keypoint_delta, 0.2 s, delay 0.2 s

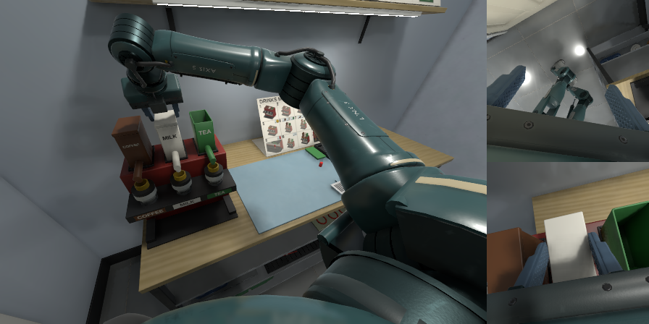R -221 179 446, -23 79 58, 92 -2 38, 55. L -505 179 -52, 1 100 1, 27 -1 96, 110. Base. Head -34 38. Camera 528, 0 62 79, 100 0 0

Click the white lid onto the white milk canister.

R500503500508499503491500496 L500500500 B500500500 E501500
